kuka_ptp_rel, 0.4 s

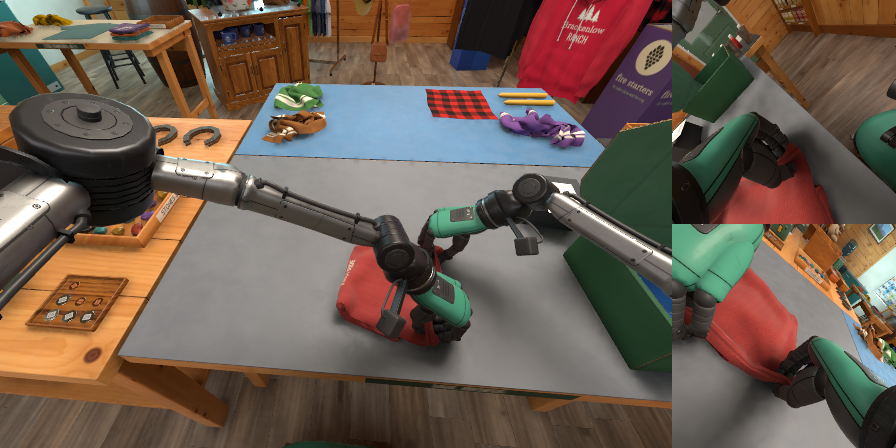R joints 55 47 -57 84 97 -63 -60, 516 -162 16, 1 5 -100, 17 98 5, 7, tips 15 32 125, 21 55 126, 4 54 126, -13 54 122, -28 56 109. L joints 96 12 -116 98 101 -30 -24, 348 -134 17, 0 2 -100, 17 98 2, 15, tips 14 -28 124, 21 -60 125, 4 -56 126, -12 -56 122, -27 -56 109. Torso joints 253. Base. Head 6 40. Camera 133 9 505, 68 7 -73, 10 -100 -1

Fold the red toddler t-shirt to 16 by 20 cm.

R: PTP_REL {A1 -0.01, A2 -0.07, A3 -0.02, A4 0.00, A5 -0.06, A6 0.03, A7 0.07}
R: GRIP(0.0)
R: SET_thumb({thumb_x 0.1, thumb_y 7.7, thumb_z -0.4})
R: SET_index({index_x 0.1, index_y -6.1, index_z -1.4})
R: SET_middle({middle_x 0.0, middle_y -5.3, middle_z 0.1})
R: SET_ring({ring_x 0.0, ring_y -3.8, ring_z 0.1})
R: SET_little({little_x 0.2, little_y -6.7, little_z 0.1})
L: PTP_REL {A1 -0.13, A2 0.26, A3 0.15, A4 -0.07, A5 0.18, A6 -0.21, A7 -0.43}
L: GRIP(0.0)
L: SET_thumb({thumb_x 0.7, thumb_y -6.4, thumb_z 0.4})
L: SET_index({index_x 0.0, index_y 5.7, index_z 0.2})
L: SET_middle({middle_x -0.1, middle_y 6.4, middle_z 0.3})
L: SET_ring({ring_x -0.1, ring_y 6.8, ring_z 0.2})
L: SET_little({little_x -0.4, little_y 3.8, little_z 0.1})
